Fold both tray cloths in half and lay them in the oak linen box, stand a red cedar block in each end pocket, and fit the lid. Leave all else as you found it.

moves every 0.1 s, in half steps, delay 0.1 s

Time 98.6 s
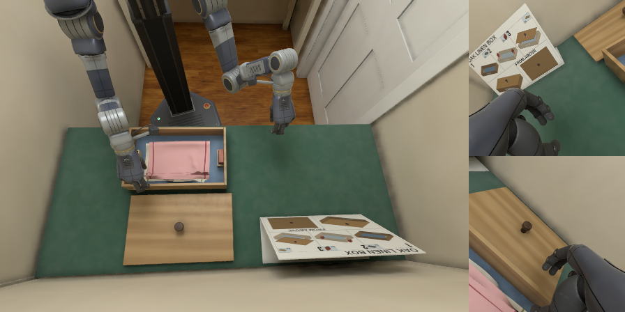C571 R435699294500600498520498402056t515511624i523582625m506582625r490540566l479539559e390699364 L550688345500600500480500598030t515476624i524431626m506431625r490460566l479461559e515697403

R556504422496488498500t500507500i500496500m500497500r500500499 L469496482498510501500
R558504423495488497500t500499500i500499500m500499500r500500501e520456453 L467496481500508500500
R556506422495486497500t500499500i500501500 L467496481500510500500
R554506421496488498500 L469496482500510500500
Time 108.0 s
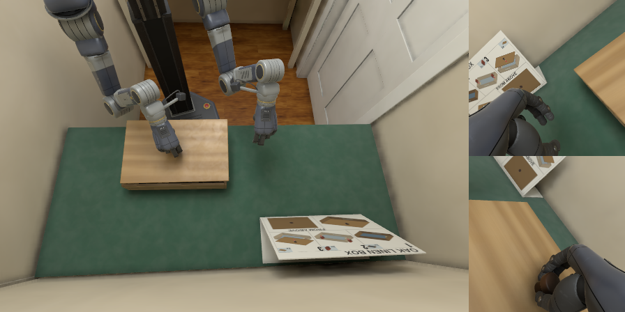C571 R458702325499600495545496411014t515531624i524560625m506560626r490543556l478542551e395705374 L535687335500600500496500600030t515476624i524431626m506431625r490460566l479461559e511696399

hold
R497502503
R495510504
R494512502
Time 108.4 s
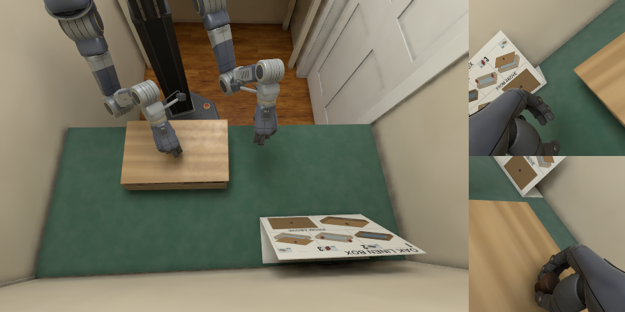C571 R458702325499600495545496411014t515531624i524560625m506560626r490543556l478542551e394705374 L535687335500600500496500600030t515476624i524431626m506431625r490460566l479461559e511696399

R494510500500500500500
R493504495
R492498494t500516495i498491497m500491495
R494496490501500502500
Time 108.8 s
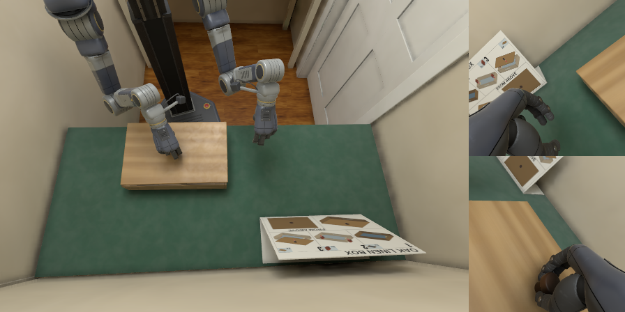C571 R457706324499600495545496411014t515531624i524560625m506560626r490543556l478542551e393706377 L535687335500600500496500600030t515476624i524431626m506431625r490460566l479461559e511696399

R498498489
R499498490497502503500
R499500496494502500500t500518495
R500500503494500500500t500518494
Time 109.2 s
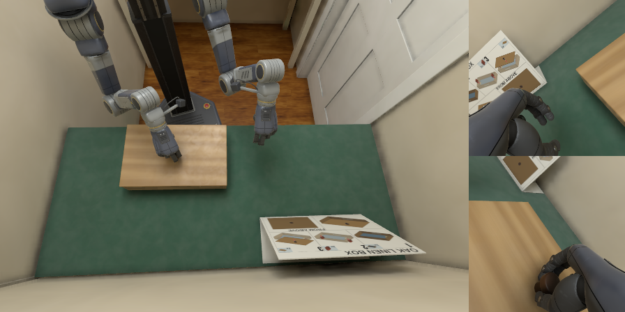C571 R457706322497600495545497411014t515531624i524560625m506560625r490543556l478542551e393706376 L535687335500600500496500600030t515476624i524431626m506431625r490460566l479461559e511696399

R500500506494500500500t500519494
R500500506494500500500
R499502508494500500500
hold
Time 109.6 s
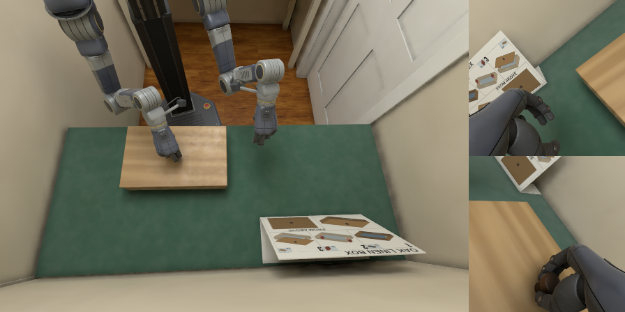C571 R457707322498599490545492411014t515531624i524560625m506560625r490543556l478542551e392707380 L535687335500600500496500600030t515476624i524431626m506431625r490460566l479461559e511696399

hold
hold
hold
R498502501t500514496i499493498m499492497
Rt500505499i500497499m500497499
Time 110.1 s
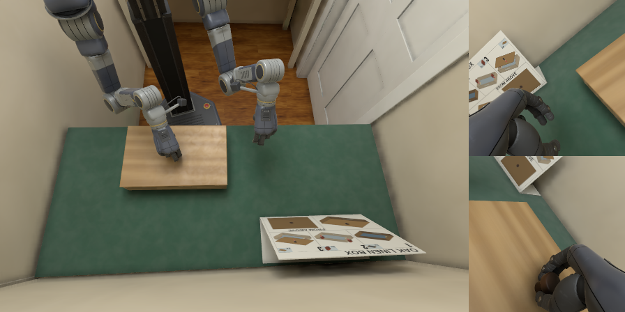C571 R457708323498599489545491411014t515531624i524560625m506560625r490543556l478542551e392707380 L535687335500600500496500600030t515476624i524431626m506431625r490460566l479461559e511696399

Rt500499500i500501500m500501500
Rt500498500i500502500m501502500
Rt500496500i499503500m500503500
Rt500495500i500504500m500504500
Rt500487500i500512500m500513500r500498503l500500503
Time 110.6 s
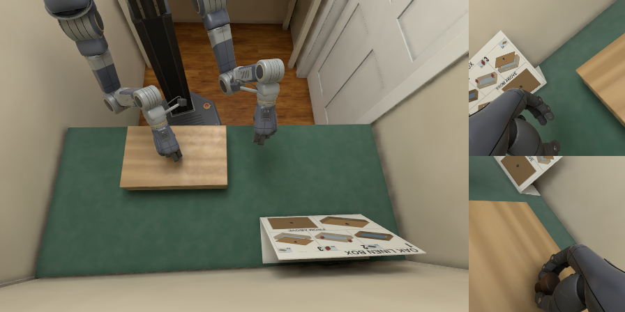C571 R457707322498599489545491411019t515529624i524563625m507563626r490543556l478542551e392707380 L535687335500600500496500600030t515476624i524431626m506431625r490460566l479461559e511696399

R498498501t500479500i500517500m500516500r500497504l500499503
R498482501t500478500r500498507l501498506
R500464503t501483499r500500504l500499503
R500450503t500499500r500500503l500500503
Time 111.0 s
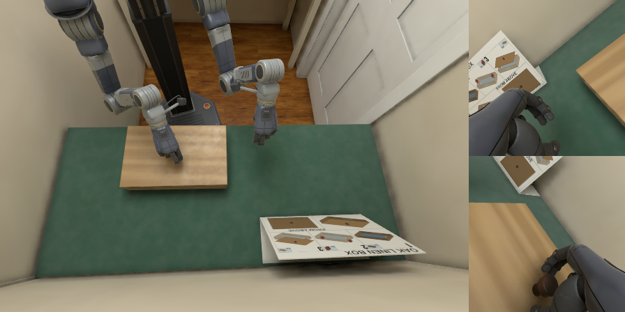C571 R457705322498599489545491411056t515508624i524579626m506579626r490540562l479540556e393707378 L535687335500600500496500600030t515476624i524431626m506431625r490460566l479461559e511696399

R498446501t500506500r500500502l500500502
R497444497t500508501r500499503
R499440493r500500502
R499434487t500502500r500500502l500500501
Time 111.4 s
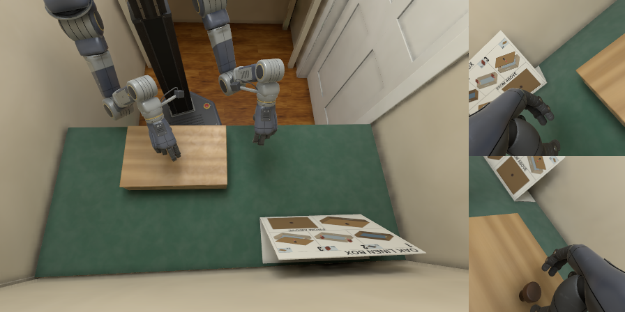C571 R457693322498599489545491411053t515512624i524580625m506580626r490540565l478540558e396702370 L535687335500600500496500600030t515476624i524431626m506431625r490460566l479461559e511696399

R500432482
R498442483
R498458489l501499501
R499478496
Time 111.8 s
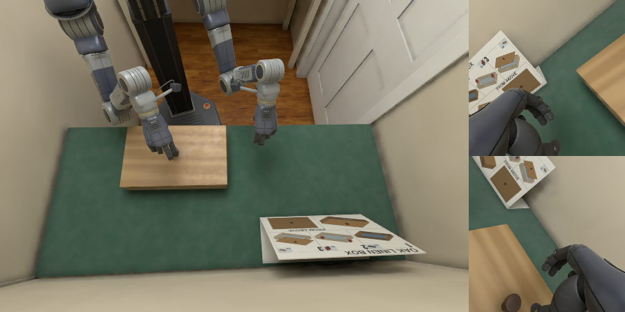C571 R457680318498599489545491411052t515513624i524580625m506580626r490540566l478540559e402694359 L535687335500600500496500600030t515476624i524431626m506431625r490460566l479461559e511696399

hold
R498498501
hold
hold
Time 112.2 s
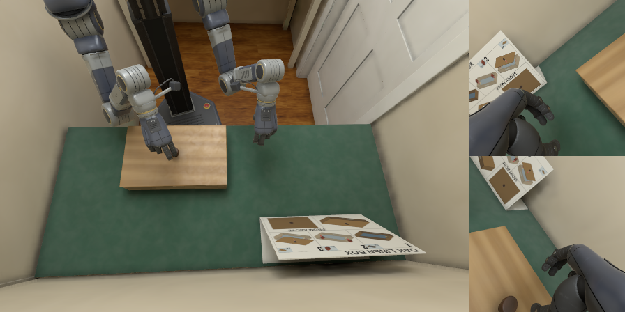C571 R457678317498599489545491411052t515513624i524580625m506580626r490540566l479539560e403692357 L535687335500600500496500600030t515476624i524431626m506431625r490460566l479461559e511696399

hold
hold
hold
hold
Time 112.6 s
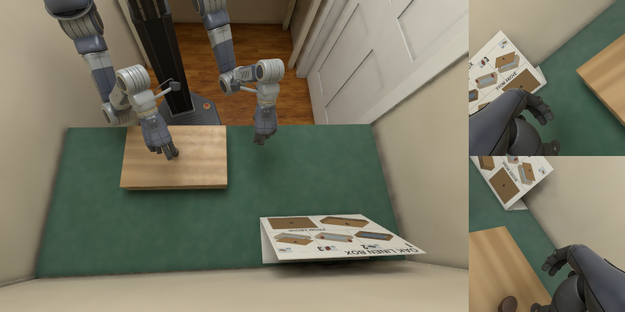C571 R457678317498599489545491411052t515513624i524580625m506580626r490540566l479539560e403692357 L535687335500600500496500600030t515476624i524431626m506431625r490460566l479461559e511696399

hold
hold
hold
hold
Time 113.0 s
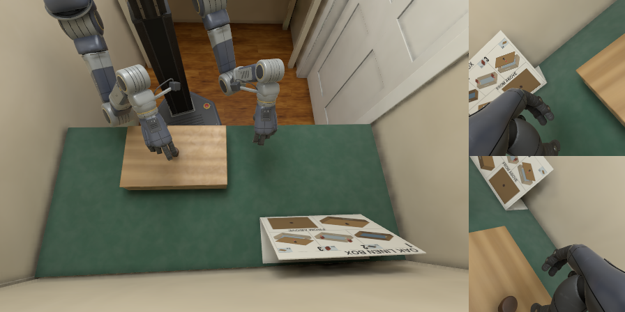C571 R457678317498599489545491411052t515513624i524580625m506580626r490540566l479539560e403692357 L535687335500600500496500600030t515476624i524431626m506431625r490460566l479461559e511696399

done
